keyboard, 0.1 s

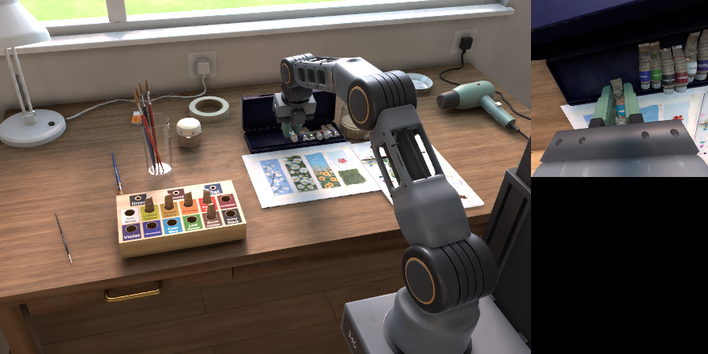R 85 742 1178, -4 98 20, 97 -1 24, 17. Base. Camera 794, 2 61 79, 100 -3 0

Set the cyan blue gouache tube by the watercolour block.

> a2 r1 s26 x7
